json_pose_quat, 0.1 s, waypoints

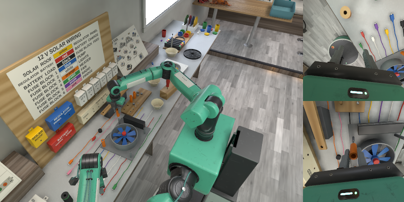R 642 -135 150, 0 0 -100, -98 -18 0, 21. L 408 336 208, 0 0 -100, 76 -65 -1, 56. Base. Camera 14 584 1160, 33 -63 -70, -88 -47 1
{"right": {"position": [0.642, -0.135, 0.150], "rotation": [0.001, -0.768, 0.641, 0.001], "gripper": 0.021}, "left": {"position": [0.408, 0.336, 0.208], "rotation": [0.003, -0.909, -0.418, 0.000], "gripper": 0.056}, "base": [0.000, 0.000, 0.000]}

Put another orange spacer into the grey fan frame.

{"right": {"position": [0.642, -0.136, 0.123], "rotation": [-0.002, -0.768, 0.641, 0.002], "gripper": 0.011}, "left": {"position": [0.408, 0.335, 0.209], "rotation": [0.005, -0.909, -0.418, 0.001]}, "base": [0.000, 0.001, 0.000]}
